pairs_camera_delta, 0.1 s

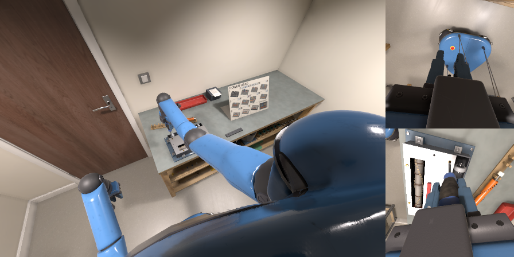R -155 -16 923, 0 62 78, -75 -51 41, 30. L -378 342 696, 0 61 79, 89 -36 28, 22. Base. Head -27 52. Camera 1763, 0 -62 -79

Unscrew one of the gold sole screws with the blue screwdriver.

R: position x=+1 y=+4 z=+5 rotation rx=+0.5 ry=-16.0 rz=-20.5 grip=-30 | L: position x=+0 y=-1 z=+1 rotation rx=-0.1 ry=+0.0 rz=+0.0 | base forward=+0 left=+0 turn_left=+0.0
